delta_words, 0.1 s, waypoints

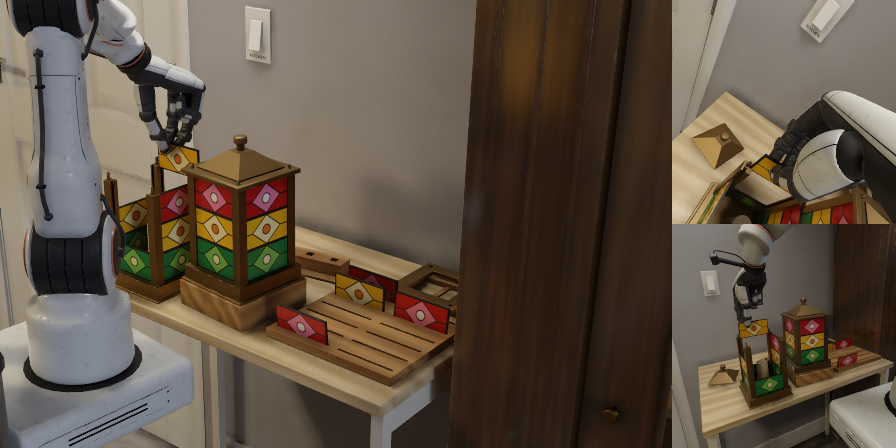R -309 592 1856, 4 100 6, 61 -7 79, 0, tips 21 56 176, 33 77 178, 8 76 177, -14 60 80, -31 59 72. Base. Camera 850, 1 38 93, 100 -1 0

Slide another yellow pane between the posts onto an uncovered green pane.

R down 10 tipaway 0t502517494i498492497m499493497r500500500l501500500 B500500500
